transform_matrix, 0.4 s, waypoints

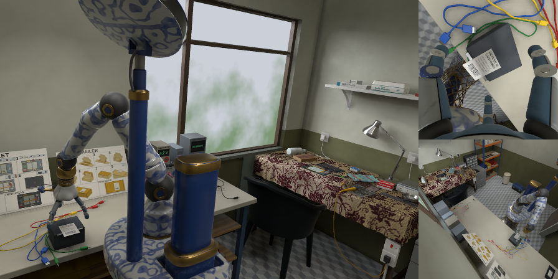R 362 258 136, 12 1 -99, 54 -84 5, 142, tips 0 -82 147, 71 41 146, -71 41 146. Base. Camera -875 546 818, 75 -61 -26, -61 -79 9
matrix: 0.835 0.537 0.122 0.362 0.540 -0.842 0.013 0.258 0.110 0.055 -0.992 0.136; gripper: 0.142; thumb: 0.000 -0.082 0.147; index: 0.071 0.041 0.146; middle: -0.071 0.041 0.146
base: 0.000 0.000 0.000

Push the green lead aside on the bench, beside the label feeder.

matrix: 0.770 0.624 0.135 0.380 0.626 -0.779 0.028 0.256 0.123 0.063 -0.990 0.136; gripper: 0.137; thumb: 0.000 -0.077 0.147; index: 0.066 0.038 0.146; middle: -0.066 0.038 0.146
base: 0.000 0.000 0.001
